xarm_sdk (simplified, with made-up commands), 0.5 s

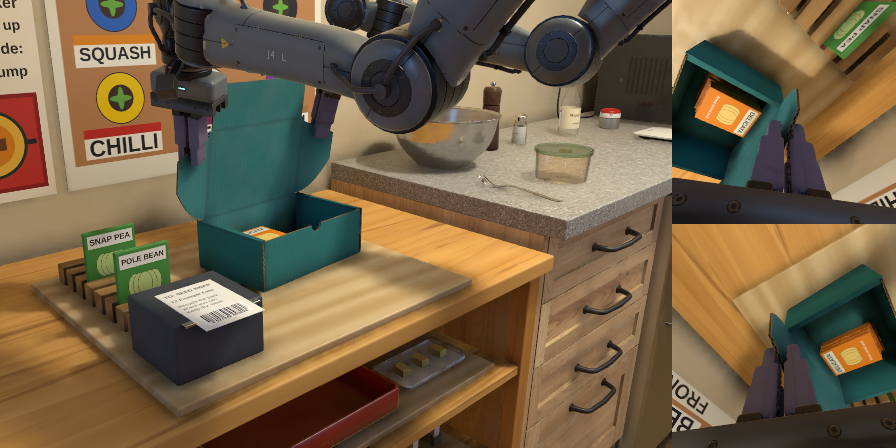R 642 -87 209, 20 12 -97, -89 43 -13, 9. L 644 192 208, 20 -13 -97, 90 41 13, 9. Base. Camera -111 760 406, 61 -73 -31, -76 -65 1
right.set_servo_cartesian([642.2, -87.3, 208.6, -172.5, 11.2, -114.1])
right.set_gripper_position(80)
left.set_servo_cartesian([643.9, 191.9, 208.3, 172.5, 11.2, 113.2])
left.set_gripper_position(80)
base.move(0.0, 0.0, 0.0)

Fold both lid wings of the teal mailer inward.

right.set_servo_cartesian([623.6, -72.1, 205.2, -175.5, 14.8, -145.7])
right.set_gripper_position(81)
left.set_servo_cartesian([624.5, 177.0, 205.1, 175.6, 14.5, 144.7])
left.set_gripper_position(82)
base.move(-0.1, -0.1, 0.0)
